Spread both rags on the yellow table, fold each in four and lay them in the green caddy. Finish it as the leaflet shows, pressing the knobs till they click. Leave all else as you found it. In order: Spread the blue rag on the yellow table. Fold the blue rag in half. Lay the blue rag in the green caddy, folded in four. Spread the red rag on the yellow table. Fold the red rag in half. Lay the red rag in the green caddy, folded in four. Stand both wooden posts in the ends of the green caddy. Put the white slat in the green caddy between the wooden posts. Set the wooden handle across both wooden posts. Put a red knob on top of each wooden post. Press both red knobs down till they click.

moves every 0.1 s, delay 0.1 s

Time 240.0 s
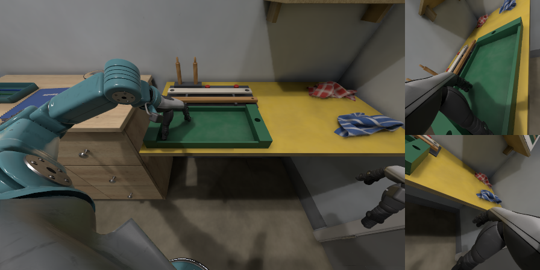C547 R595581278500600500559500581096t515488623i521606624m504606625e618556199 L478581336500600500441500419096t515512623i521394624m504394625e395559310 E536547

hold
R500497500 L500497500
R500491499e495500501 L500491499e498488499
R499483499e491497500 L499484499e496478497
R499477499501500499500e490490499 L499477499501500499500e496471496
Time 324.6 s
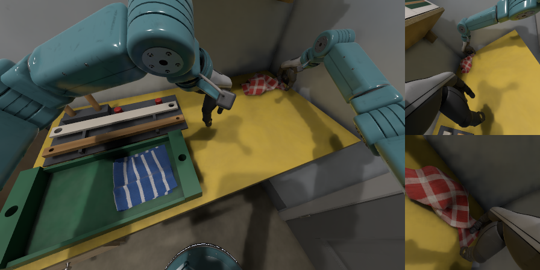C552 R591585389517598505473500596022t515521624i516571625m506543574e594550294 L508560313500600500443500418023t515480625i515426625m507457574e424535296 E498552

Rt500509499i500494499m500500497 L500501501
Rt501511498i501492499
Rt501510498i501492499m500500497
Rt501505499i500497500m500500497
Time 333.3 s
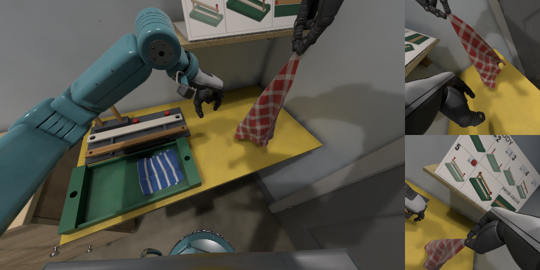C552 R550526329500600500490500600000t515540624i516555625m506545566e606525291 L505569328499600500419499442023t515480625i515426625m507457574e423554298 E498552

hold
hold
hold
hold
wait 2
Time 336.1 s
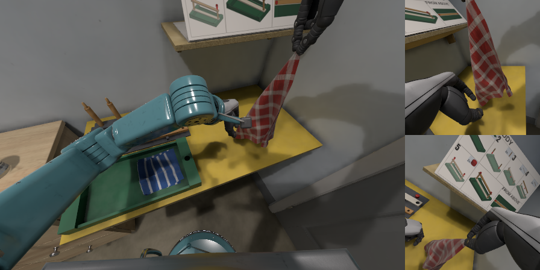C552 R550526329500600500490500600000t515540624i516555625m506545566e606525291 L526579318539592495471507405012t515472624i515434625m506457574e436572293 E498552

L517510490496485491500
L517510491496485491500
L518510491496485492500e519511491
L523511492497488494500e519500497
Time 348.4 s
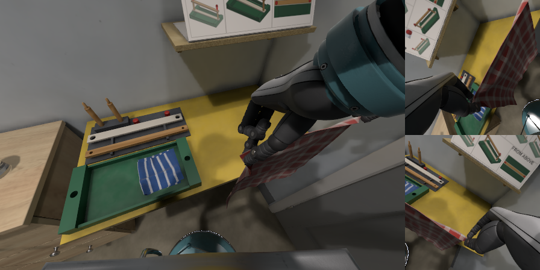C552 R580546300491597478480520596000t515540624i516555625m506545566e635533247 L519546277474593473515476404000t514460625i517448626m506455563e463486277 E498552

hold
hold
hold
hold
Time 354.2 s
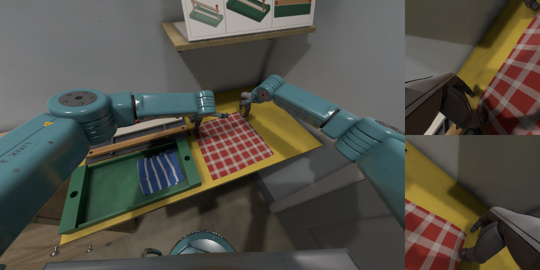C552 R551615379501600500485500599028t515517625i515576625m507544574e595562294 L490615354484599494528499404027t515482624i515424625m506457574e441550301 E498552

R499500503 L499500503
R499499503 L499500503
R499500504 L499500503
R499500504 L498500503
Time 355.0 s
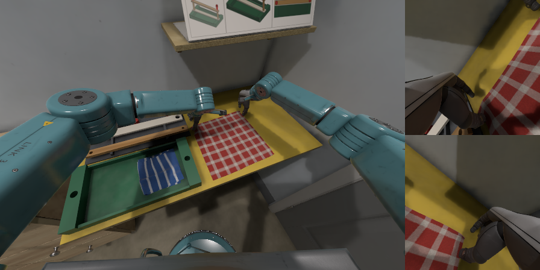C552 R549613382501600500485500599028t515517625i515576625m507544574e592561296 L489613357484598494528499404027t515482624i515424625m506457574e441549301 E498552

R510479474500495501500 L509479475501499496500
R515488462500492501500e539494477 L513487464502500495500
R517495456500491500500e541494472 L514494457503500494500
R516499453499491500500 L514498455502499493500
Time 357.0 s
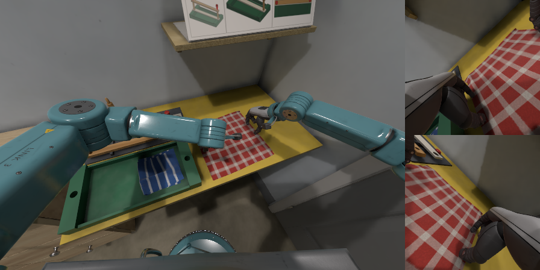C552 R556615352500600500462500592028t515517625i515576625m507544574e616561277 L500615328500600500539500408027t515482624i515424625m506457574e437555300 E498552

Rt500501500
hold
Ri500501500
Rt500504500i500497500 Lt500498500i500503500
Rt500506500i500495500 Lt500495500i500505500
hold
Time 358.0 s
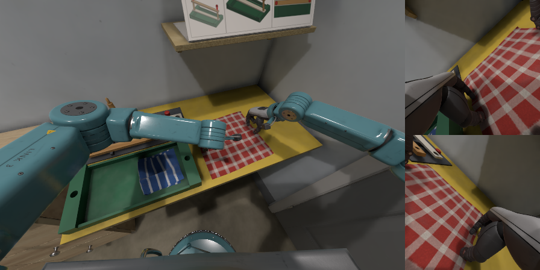C552 R556615352500600500462500592021t515520625i515569626m507544574e616561278 L500615328500600500539500408020t515478624i515429625m506457574e437555300 E498552

Rt500506500i500494500 Lt500496500i500505500
Rt501506500i501494500 Lt500496500i500506500
Rt501507500i501494500 Lt501496500i501506500
Rt501507500i501494500 Lt501496500i501506500
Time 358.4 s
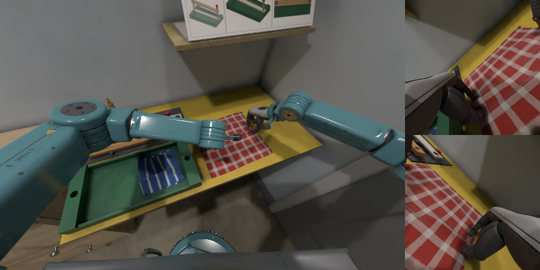C552 R556615352500600500462500592014t514524625i516563626m507544574e616561278 L500615328500600500539500408014t515474624i515434626m506457574e437555300 E498552

Rt500507500i500494500 Lt501496500i501506500
Rt500507499i500494500 Lt500495500i500506500
Rt500508499i500494500 Li501506500
Rt501508499i501493499 Lt500496500i501507500
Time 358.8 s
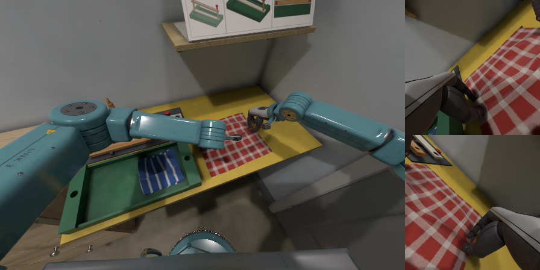C552 R556615352500600500461500592005t514530625i516556626m507544574e616561278 L500615329500600501539500408007t515470624i515440626m506457574e437555300 E498552

Ri501493499 Lt500495500i501507500
Rt500506500i501493498 Lt500495500i501507499
Lt500494500i501509498
Rt500503499i500498499 Lt500493500i500504499
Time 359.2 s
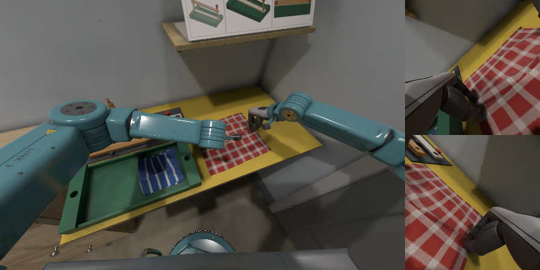C552 R556615352500600500462500592000t515535625i517550625m507544574e616561278 L500615329500600501539501408002t515467625i516444627m506457574e437555300 E498552

Rt501508498i501493498m500500499 Lt501495498i501506498
Rt501512496i502488495m500500497 Lt501491497i502510497m500500498
Rt501514496i502488495 Lt501487495i502513495m500500497
Rm500500497 Li502512495m500500497
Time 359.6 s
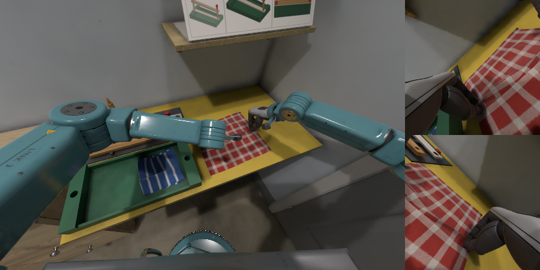C552 R556615352500600500462500592000t515536625i517550625m507544572e616561278 L500615328500600500539500408000t515465625i517450625m506457573e437555300 E498552

Rm500500497 Lt501486496m500500497
Rm500500497 Lm500500497
Rm500500497 Lm500500497
Rm500500497 Lm500500497
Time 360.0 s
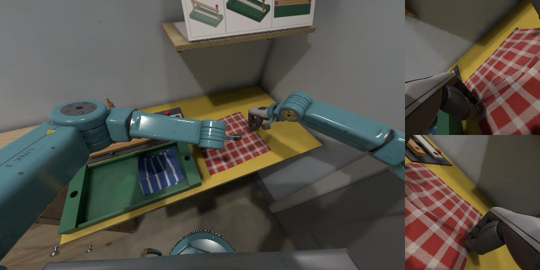C552 R556615352500600500462500592000t515536625i517550625m507544568e616561278 L500615328500600500539500408000t515464625i517449625m506457569e437555300 E498552

Rm500500497 Lm500500497
Rm500500497 Lm500500497
Rm500500497 Lm500500497
Rm500501498
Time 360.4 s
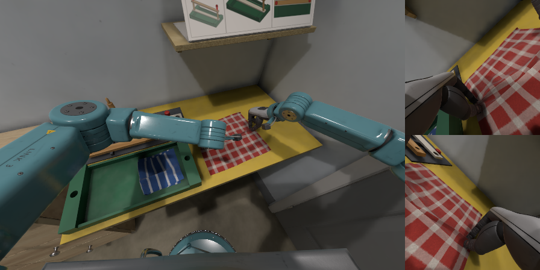C552 R556615352500600500462500592000t515536625i517550625m507544565e616561278 L500615328500600500539500408000t515464625i517449625m506457565e437555300 E498552

Lm500499498
Rm500501499
Lm500499499
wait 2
R500497502 L498495503e500493501
R499487504 L497486505e498488502
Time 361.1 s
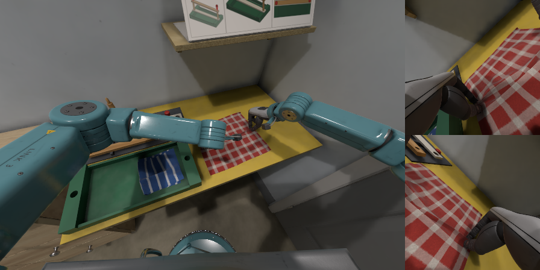C552 R556615352500600500462500592000t515536625i517550625m507545563e616561278 L500615328500600500539500408000t515464625i517449625m506455563e437555300 E498552

R497471508 L497471509e496481503
R496458509 L496459512
R496453512 L494453515500502500500
R495453514500501500500 L493453517500505500500
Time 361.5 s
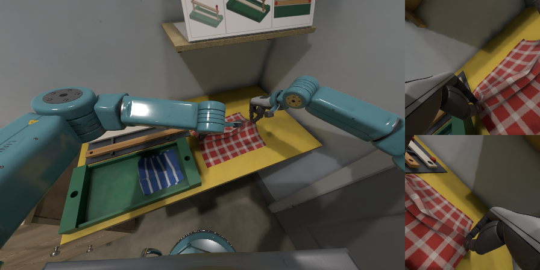C552 R555605355500600500462500592000t515537625i517550625m507545563e615558280 L498604332500600500539500408000t515464625i517449625m506455563e436548301 E498552

R494454517500503500500e489480518 L493454519500508500500
R495457516500505500500 L493457519500511500500
R498469506502505501500 L496469508502512501500e486479498
R503484492504504501500 L502483494504511501500
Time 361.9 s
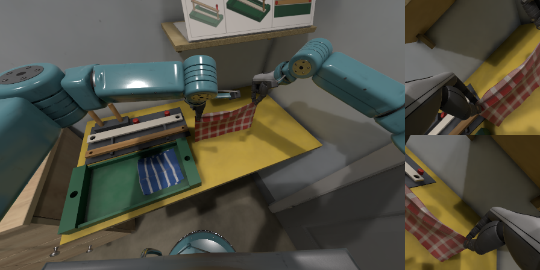C552 R552583362499600501466499594000t515537625i517550625m507545563e611550287 L495583340500600500526500403000t515464625i517449625m506455563e430538301 E498552

R509503476505502501500 L509504478505507501500
R513520466506501502500 L512520467506502501500
R514529465505500502500 L513528464506500501500
R512530467505500502500 L512529467505500501500
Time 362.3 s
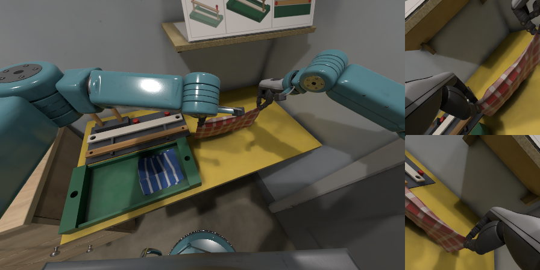C552 R556586352497600509469491595000t515537625i517550625m507545563e618551279 L499586330499600509518509402000t515464625i517449625m506455563e430537301 E498552

R510530471504500502500 L511530471504500501500e519516501
R509530474503500501500 L510531474504500501500e519516500
R509531475502500501500 L509531475503500501500e519519499
R509531475503500501500 L509530475503500501500e519521498
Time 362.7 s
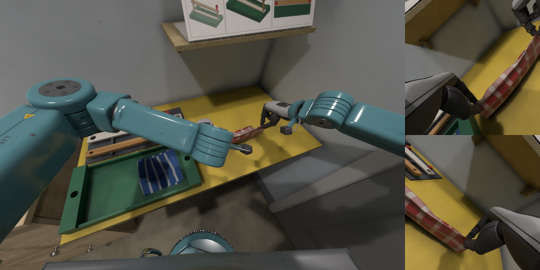C552 R560599340495599514469485594000t515537625i517550625m507545563e627553265 L503599318497599515518516403000t515464625i517449625m506455563e437544301 E498552

R509530476503499501500 L509530476503500501500e520521497
R509528478503499501500 L508528477503500501500
R507522482502500501500 L506522483e513523494
R504514488 L504515489501500500500e506523493
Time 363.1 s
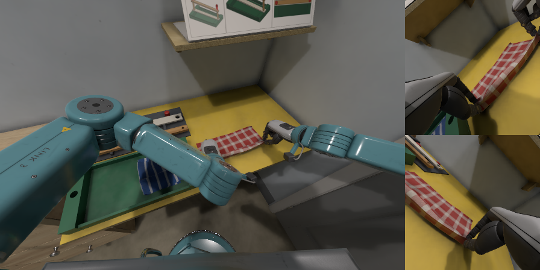C552 R564611330494598519469480593000t515537625i517550625m507545563e631553255 L507611308496598520517520404000t515464625i517449625m506455563e446553300 E498552

R501507494 L502507494e502515496
R500503498500500500500
L500500500
hold
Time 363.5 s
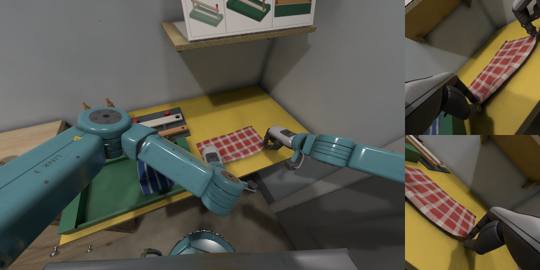C552 R565614327493598519469480593000t515537625i517550625m507545563e632553252 L508613306496598520517521404000t515464625i517449625m506455563e447559298 E498552

Li502513495
Rt501505498i501496498m500499503 Lt501495498i501504498m500500502
Rt500491500i499513501m500498507 Lt500509500i499488501m500501507
Rt500482500i498524500m500499507 Lt500518500i498476500m500501507
Rt500480500i498525500m500499508 Lt500520500i498474500
Rt500487500i499516500 Lt500512500i499484499m500500502
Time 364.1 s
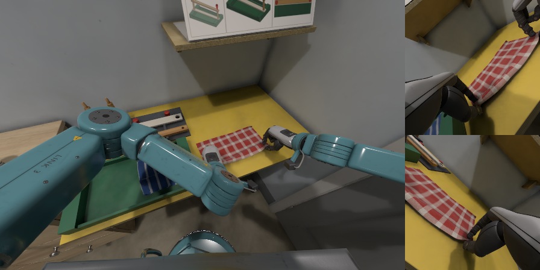C552 R565614328493598519469480593007t515530625i516561626m507544569e632553252 L508613306496598520517520404008t515471625i516439626m506456569e447559298 E498552

Rt500495500i500506500 Lm500500502
Rm499500502 Lm500500504
hold
hold
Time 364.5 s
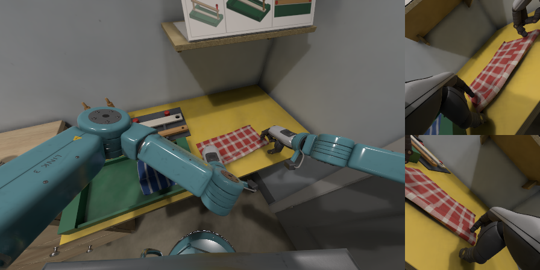C552 R565614328493598519469480593027t515517625i515576626m506543574e632553252 L508613306496598520517520404028t515483624i515423625m506457572e447559298 E498552

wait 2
R501499500
R501495501499498500500 L500495500499502500500
R500489501498495499500 L500488501497504500500
R499481501495491497500 L500480502495508499500
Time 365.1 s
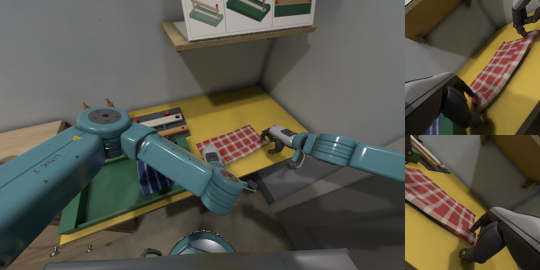C552 R565613328493598519468480593027t515517625i515576626m506543575e632552252 L508612306496598520516520403028t515483624i515423625m506456574e447559298 E498552

R498475501494486497500 L500475503493511499500
R495478499496483497500 L503479507494513500500
R491487497498482497500 L506487511496515501500e484482503
R489495496500482497500 L508495514497516501500e485485502
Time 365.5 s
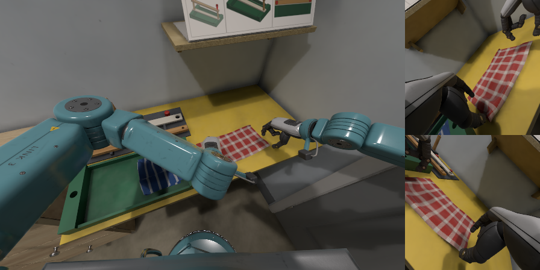C552 R564605328494599512454487588027t515517625i515576626m506543575e633548253 L508604307499599513505513401028t515483624i515423625m506456574e440552300 E498552

R487499495501481497500 L508499515498517500500e486489501
R487501495502481498500 L509501515499517500500
R487501495502481498500 L509501516499516500500
R487501495503481498500 L509501516499516501500
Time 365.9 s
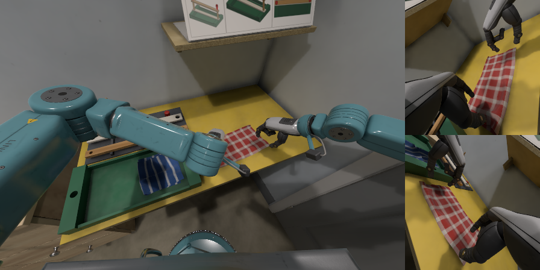C552 R559603325496599511429489569027t515517625i515576626m506543575e632548256 L512602313500600509477509403028t515483624i515423625m506456574e435547301 E498552

R486502495503481497500 L508501516499516501500
R487502495502482497500 L509501516498517500500
R487501495502482498500 L509501516498517500500
R487501495502481498500e495501512 L509501516499516500500e497493500
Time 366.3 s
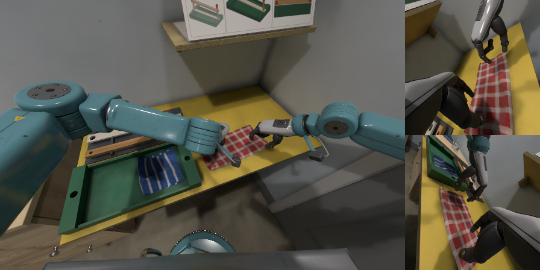C552 R553603323496599514412490547027t515517625i515576626m506543575e630550260 L516603320501600506455506411028t515483624i515423625m506456574e431545301 E498552

R487501495502481497500 L509501515499516501500
R487501495502481497500 L509501515499517501500
R487501495502481498500 L509501516499517500500
R487501495502482498500 L509501516499516500500
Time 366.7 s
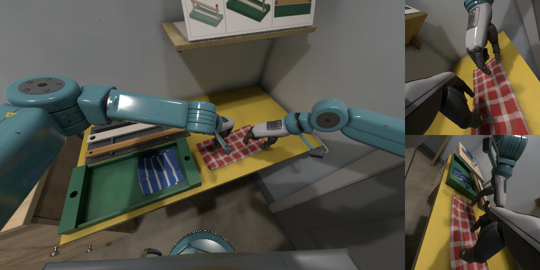C552 R547604321496599516402492521027t515517625i515576626m506543575e627551265 L519603327501600504434504425028t515483624i515423625m506456574e431542301 E498552

R487501495503482497500 L509501515499516501500
R487501495503481497500 L509501515499517501500
R487501496502481498500 L509501516499517501500
R488501496502482498500 L509501517499516501500
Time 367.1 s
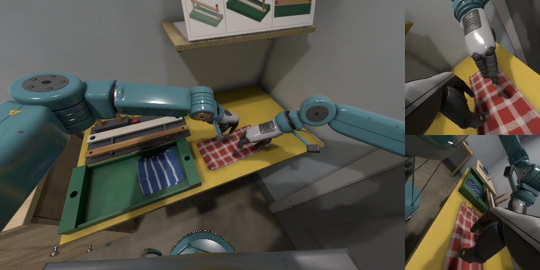C552 R542604319495598518400496493027t515517625i515576626m506543575e623554271 L523604333501600502418502443028t515483624i515423625m506456574e434541301 E498552

R488501495502483498500 L509501515499516500500
R491501496501487498500 L507501511499513500500
R494501498501491498500 L504501507500508500500e510503500
R497500499 L502500503500504500500
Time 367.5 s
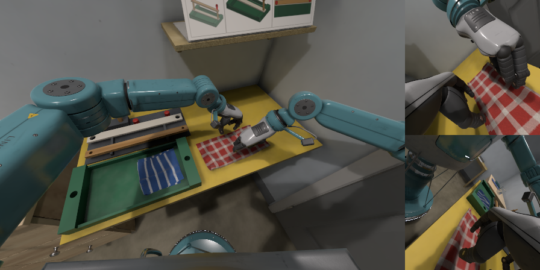C552 R537605317493598519405499469027t515517625i515576626m506543575e619556276 L527604340500600500408500462028t515483624i515423625m506456574e440544301 E498552

R499500499500499500500
L500500500
hold
R500500500500500500500 L500501500
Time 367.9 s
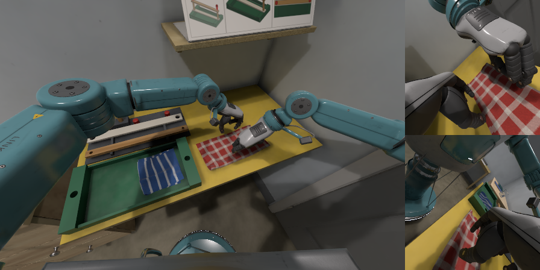C552 R536605317493598519406500465027t515517625i515576626m506543575e618556277 L527604340500600500406500465028t515483624i515423625m506456574e441544301 E498552

R502503500500498500500 L501503498500498500500
R504507501500496500500 L502507496500496500500
R505513501500495500500 L503513495500495500500
R505519501500495500500 L503519495500495500500
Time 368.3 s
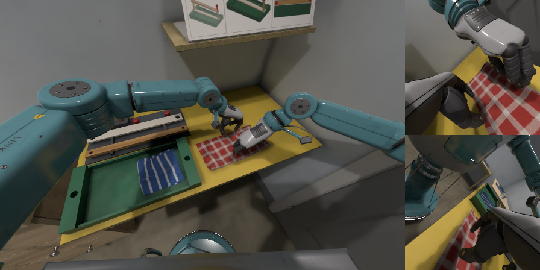C552 R537607317492598519408500462027t515517625i515576626m506543575e618557277 L528606339500600500408500462028t515483624i515423625m506456574e441545301 E498552

R503520500 L502520497
R502518500500499500500 L501518499
R500513500 L500513500
R500508500 L500508500
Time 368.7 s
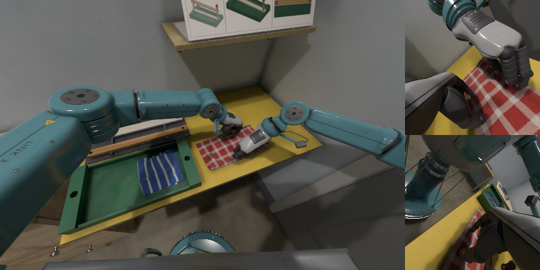C552 R538615317491598518409500458027t515517625i515576626m506543575e617560276 L529614338500600500409500458028t515483624i515423625m506456574e442548301 E498552

R500504500
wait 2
Rt501506500i500495500 Lt500494500i500504500
hold
Ri500495500 Li500504500
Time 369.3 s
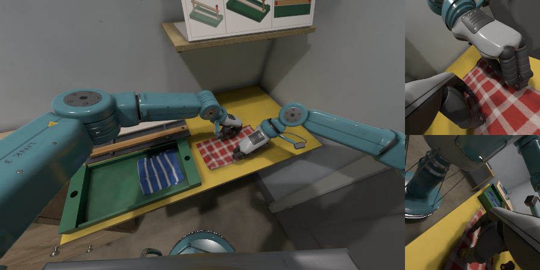C552 R538615318491598519409500458027t515517625i515576626m506543575e617560277 L529615339500600500409500459027t515483625i515424625m506456574e443549301 E498552

Rt501506500i500494500 Lt500495500i500504501
Ri500494500 Lt500495500i500504501
Rt501506500i500494500 Li500505500
Rt501506500i500493500 Lt500495500i500508500
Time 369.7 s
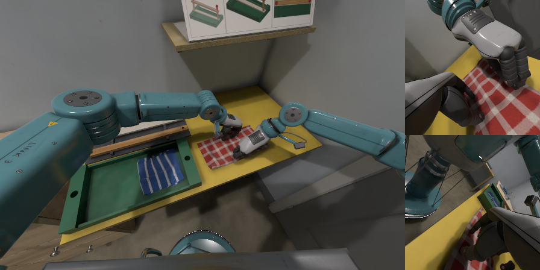C552 R538615318491598519409500458020t514522625i515571626m506543574e617560277 L529615339500600500409500459020t515477625i515428626m506456574e443549301 E498552

Rt501506500i501493500 Lt500494500
Rt501506499i501492499 Lt501494500i501507500
Rt501506499i501492499 Lt501494499i501508499
Rt501506500i501493500 Lt501494499i501508499
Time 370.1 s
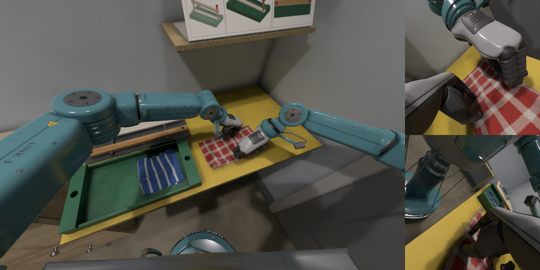C552 R538615318491598519409500458012t514528625i515565626m506543574e617560277 L529615339500600500409500459012t515473625i515434626m506456574e443549301 E498552

Ri501494500 Lt500495500i500507500
Rt501504500i501494500 Li500506500
Rt500505500i501492500 Lt500496500i501507500
Rt500506499 Lt500493499i501508499
